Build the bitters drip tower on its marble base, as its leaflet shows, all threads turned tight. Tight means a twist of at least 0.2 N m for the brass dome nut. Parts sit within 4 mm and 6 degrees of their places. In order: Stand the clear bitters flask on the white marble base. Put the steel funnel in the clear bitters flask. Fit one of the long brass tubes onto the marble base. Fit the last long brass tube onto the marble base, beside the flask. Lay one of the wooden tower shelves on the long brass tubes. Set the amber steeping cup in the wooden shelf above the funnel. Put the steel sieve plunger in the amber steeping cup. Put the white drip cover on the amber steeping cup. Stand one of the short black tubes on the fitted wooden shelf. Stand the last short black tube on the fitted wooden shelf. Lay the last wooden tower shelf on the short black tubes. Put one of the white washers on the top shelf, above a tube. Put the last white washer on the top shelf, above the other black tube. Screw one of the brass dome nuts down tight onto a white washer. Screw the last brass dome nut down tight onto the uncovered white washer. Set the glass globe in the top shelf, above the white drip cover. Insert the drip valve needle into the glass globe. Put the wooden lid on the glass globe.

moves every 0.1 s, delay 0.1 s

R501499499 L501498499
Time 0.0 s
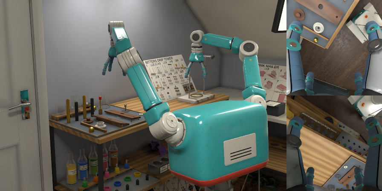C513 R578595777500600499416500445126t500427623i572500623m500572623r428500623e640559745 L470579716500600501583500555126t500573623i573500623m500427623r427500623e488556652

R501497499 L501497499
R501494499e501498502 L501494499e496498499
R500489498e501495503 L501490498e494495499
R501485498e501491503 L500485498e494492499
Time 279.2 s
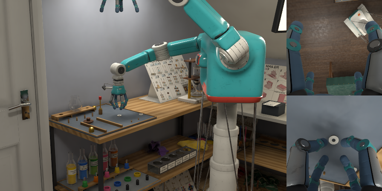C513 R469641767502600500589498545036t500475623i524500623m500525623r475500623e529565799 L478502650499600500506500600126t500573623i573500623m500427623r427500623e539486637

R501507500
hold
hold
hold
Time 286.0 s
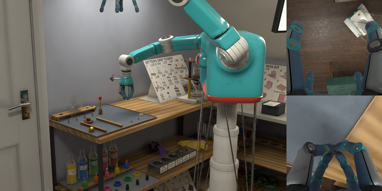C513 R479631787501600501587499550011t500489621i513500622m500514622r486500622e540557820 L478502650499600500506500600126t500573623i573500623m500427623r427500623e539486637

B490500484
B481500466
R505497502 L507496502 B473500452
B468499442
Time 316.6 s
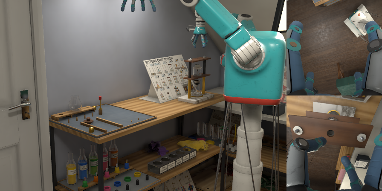C513 R594565871499600499598501520042t500472623i596500609m500528623r408500612e658526838 L497502677499600501531500595126t500573623i573500623m500427623r427500623e553486649

R466505459500493500500r498500498
R466513460500492500500
R467520461499492500500r498500498
R469525463499493500500r498500498
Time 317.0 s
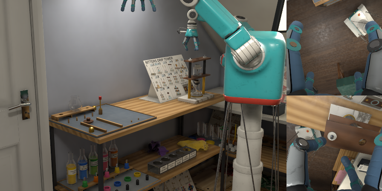C513 R578569854499600499595501531042t500472623i596500609m500528623r409500613e649528840 L497502677499600501531500595126t500573623i573500623m500427623r427500623e553486649

R471530465500493500500e476511501
R472533466500492500500r497500497
R473535468500492500500
R475539470500493500500r496500496
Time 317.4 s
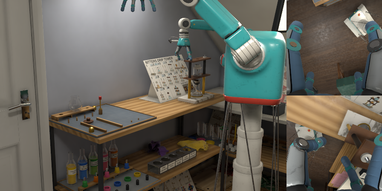C513 R565583839500600498591501542042t500472623i596500609m500528623r410500614e639534840 L497502677499600501531500595126t500573623i573500623m500427623r427500623e553486649

R479541475500493501500
R485541481500493501500
R492537488500495500500
R497526495500497500500
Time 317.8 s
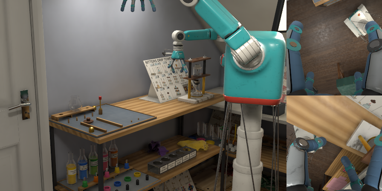C513 R556601829500600499586500551042t500472623i596500609m500528623r410500614e629543840 L497502677499600501531500595126t500573623i573500623m500427623r427500623e553486649

R500514499500498501500
R501505500
hold
hold
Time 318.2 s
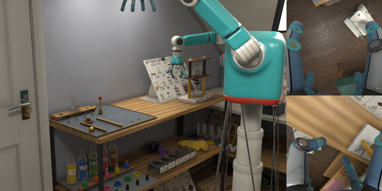C513 R556607829500600499585501553042t500472623i596500609m500528623r410500614e627546839 L497502677499600501531500595126t500573623i573500623m500427623r427500623e553486649

hold
R500498499 B501500502
B503500509
B506500521
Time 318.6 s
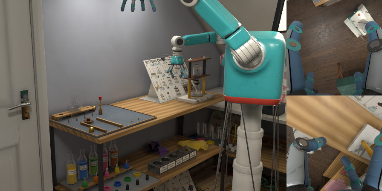C513 R555607828500600499585501553042t500472623i596500609m500528623r410500614e627546840 L497502677499600501531500595126t500573623i573500623m500427623r427500623e553486649

L500499499 B510501533
B514502543
R498499499500499499500 L499500498 B517503551
B520504557
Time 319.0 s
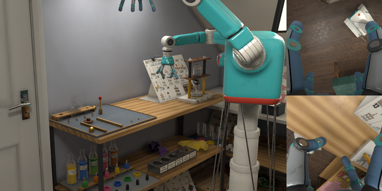C513 R537607821500600498578501562042t500472623i596500609m500528623r410500614e610546840 L495502664499600501520500598126t500573623i573500623m500427623r427500623e553486644

R499499499500500500500 B523506561
L500499499 B525508560
B526511557
B527513556
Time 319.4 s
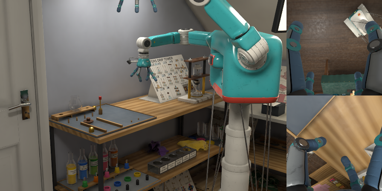C513 R500607799500600498562501579042t500472623i596500609m500528623r410500614e568546835 L496502636499600500497500600126t500573623i573500623m500427623r427500623e558485630

B527515556
B527517555
R501499499 B526519552
B524522547
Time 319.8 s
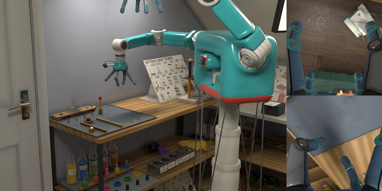C513 R468607770501600499542501591042t500472623i596500609m500528623r410500614e526546821 L501502611499600500474500597126t500573623i573500623m500427623r427500623e563485619

B522524540
L501498500 B520526532
R501498501 B516528524
B512529514
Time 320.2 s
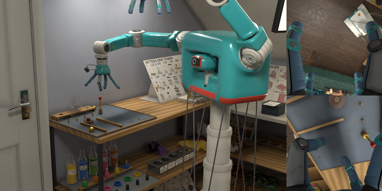C513 R447607743501600499525501597042t500472623i596500609m500528623r410500614e494546802 L508502592499600500458500591126t500573623i573500623m500427623r427500623e568485611

L501498502 B508531503
R503498502 B503532492
hold
hold
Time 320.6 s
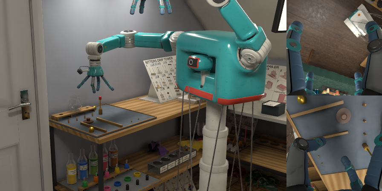C513 R442607736501600499522501598042t500472623i596500609m500528623r410500614e483546794 L508502587499600500454499589126t500573623i573500623m500427623r427500623e568486608

hold
R500499499
hold
hold
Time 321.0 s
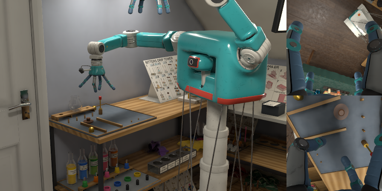C513 R443607738501600499523501597042t500472623i596500609m500528623r410500614e486546796 L507502588499600500455500589126t500573623i573500623m500427623r427500623e567486608

hold
hold
hold
hold
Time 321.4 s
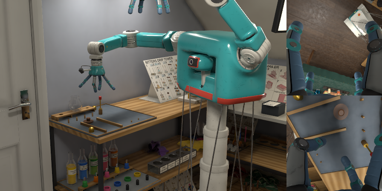C513 R443607738501600499523501597042t500472623i596500609m500528623r410500614e486546796 L507502589499600500455500589126t500573623i573500623m500427623r427500623e566486608

Rt500498501i499500501m500502501r493500494 B500500500
Rt500488503i494500504m500511503r498500498
Rt500476504i486500510m500527504r508500505
R501498498t500464501i481500512m500538500r517500510 L504498499
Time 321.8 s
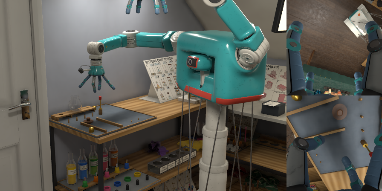C513 R442608739501600499523501597054t500466625i593500612m500533625r409500613e486546797 L505502588499600500456500590126t500573623i573500623m500427623r427500623e565486608

R502497499t500467497i482500510m500535497r516500509
Rt500478495i488500506r509500504 L503498501
R500500501t500490497r503500500 L498500501
R500500501r499500498 L497500501
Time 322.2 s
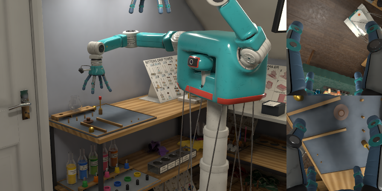C513 R442607738501600499523501597126t500429624i574500622m500571624r430500625e485546796 L508502588499600500455500590126t500573623i573500623m500427623r427500623e567485608

Rr497500497
R503497502r496500497 L502498502
R502499500t500508499i492500500m500493499r504500497
R500503493500499500500t500512499i487500500m500488499r509500498
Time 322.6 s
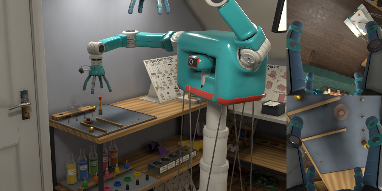C513 R443607738501600499523501597126t500427623i573500623m500572624r430500624e485546796 L507502589499600500455500589126t500573623i573500623m500427623r427500623e567486608

R499507485500497500500t500511499i488500500r509500499
R499509479500496500500t500509500i489500500m500490499r510500499
R499511476500496500500t500507501i488500500m500488500r511500500
R499511475500496500500t500506500i488500500m500487500r511500500
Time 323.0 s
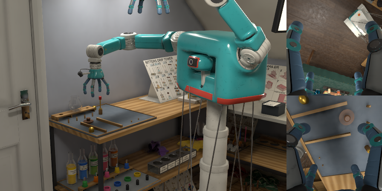C513 R442611731501600499518501598103t500441623i558500623m500558623r442500623e483549791 L507502588499600500455500589126t500573623i573500623m500427623r427500623e567486608

R499512474500496501500t500505500i488500500m500487500r512500500
R499512473500496501500t500506500i488500500m500488500r512500500
R499512474500496500500t500507500i488500500m500488500r512500500
R499511475500495500500t500508500i488500500m500488500r512500500
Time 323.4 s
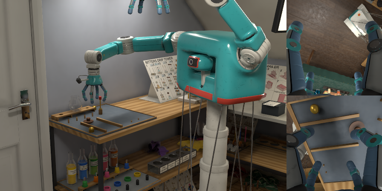C513 R441617719501600499512501599081t500448623i544500623m500544623r455500623e479554782 L507502589499600500455500589126t500573623i573500623m500427623r427500623e567486608

R499512475500495501500t500509500i488500500m500488500r512500500
R499513475500496501500t500509500i489500500m500490500r512500500
R499516477500496500500t500512500i495500500m500495500r505500500
R499519480500496500500t500512500i496500500m500496500r505500500
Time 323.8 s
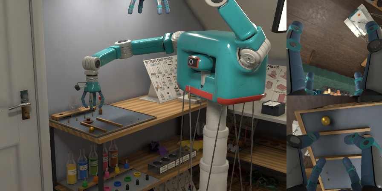C513 R440623708501600500506500600058t500459623i531500623m500531623r469500623e477558771 L507502589499600500455500589126t500573623i573500623m500427623r427500623e567486608

R500522484500495501500t500506500m500499500
R501525489500495501500t500503499i492500498m500492498r509500498
R501523494t500503500i499500500m500499500r501500500
R500519497500498500500t500503499i497500499m500497499r503500499
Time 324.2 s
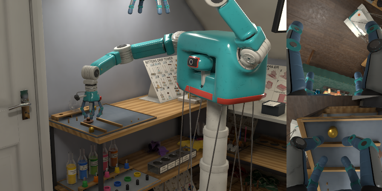C513 R439634702501600500499500600045t500468623i526500623m500526622r474500623e477564762 L507502588499600500455500589126t500573623i573500623m500427623r427500623e567486608

R501512499t500507499i494500498m500494499r506500498
R501505500t500501500i501500500m500501500r499500500
Rt500501501i504500501m500503501r496500501
Rt500499501
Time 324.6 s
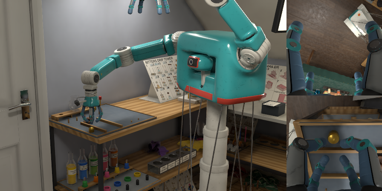C513 R439639701501600500498500600038t500472623i524500622m500524622r476500622e477567760 L507502589499600500455500589126t500573623i573500623m500427623r427500623e567486608

Ri503500501r497500501
R500499500
R499503498
R499507496500500501500
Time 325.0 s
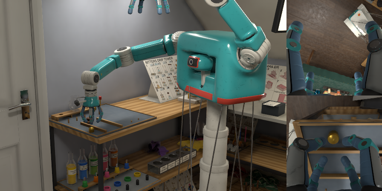C513 R439639701501600500498500600042t500472623i528500623m500528623r472500623e477567760 L507502589499600500455500589126t500573623i573500623m500427623r427500623e567486608

R499511496501499501500
R499514497
R500515499
R501514500t500505500i495500500m500495500r505500500
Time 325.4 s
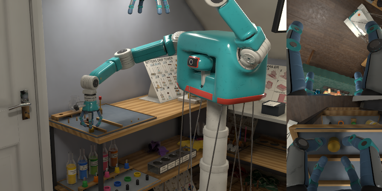C513 R438645700500600501497499600042t500472623i528500623m500528623r472500623e478570756 L507502589499600500455500589126t500573623i573500623m500427623r427500623e567486608

R501510501
R501506500t500505500i495500500r505500500
Rt500505500i495500500m500495500r506500500
Rt500505500i495500500m500495500r505500500
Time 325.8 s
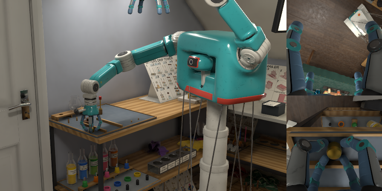C513 R438649700500600501497499600032t500477623i523500623m500523623r477500623e479572754 L507502589499600500455500589126t500573623i573500623m500427623r427500623e567486608

Rt500505500i495500500m500495500r506500500
Rt500505500i495500500m500495500r506500500
Rt500505500i495500500m500495500r506500500
Rt500500499i499500500m500495500r501500500
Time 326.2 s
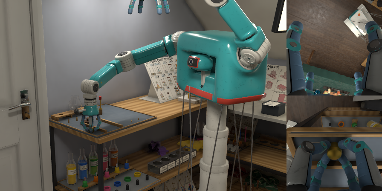C513 R438649700500600501497499600023t500482624i519500624m500518623r482500624e479572754 L507502589499600500455500589126t500573623i573500623m500427623r427500623e567486608

Rt500505497i493500497m500494497r507500496
Rt500509495i487500493m500488493r513500492
Rt500513494i482500491m500484491r518500490
Ri483500491
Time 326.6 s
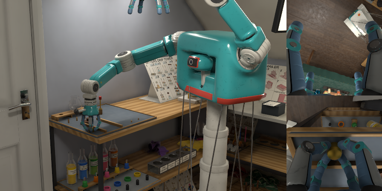C513 R438649700500600501497499600020t500483623i517500623m500517623r484500623e479572754 L507502589499600500455500589126t500573623i573500623m500427623r427500623e567486608

hold
hold
R501494501500499500500
R501490503500497500500
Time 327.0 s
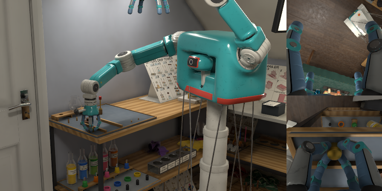C513 R438649700500600501497499600019t500483623i517500623m500517623r484500623e479572754 L507502589499600500455500589126t500573623i573500623m500427623r427500623e567486608

R501484508500495500500
R502479514500492500500
R502474522499488500500
R503471528499485500500
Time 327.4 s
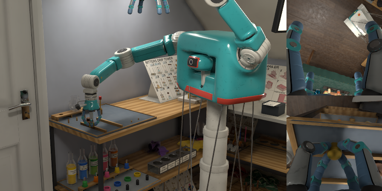C513 R438642704500600501487499599019t500483623i517500623m500517623r484500623e478569759 L507502589499600500455500589126t500573623i573500623m500427623r427500623e567486608

R503472528500486500500
R503475524500488500500
R503482517500491500500
R502489511500494500500
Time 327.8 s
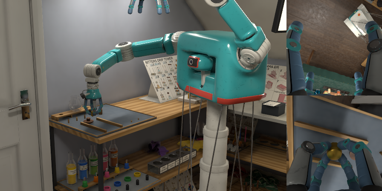C513 R440631715500600500467500595019t500483623i517500623m500517623r484500623e478562773 L507502589499600500455500589126t500573623i573500623m500427623r427500623e567486608

R501494505
hold
hold
hold
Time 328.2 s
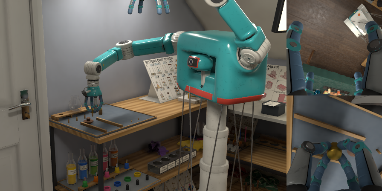C513 R440630717500600500464500593019t500483623i517500623m500517623r484500623e478560776 L507502589499600500455500589126t500573623i573500623m500427623r427500623e567486608

hold
hold
B498500495
Rr516499492 B494500486
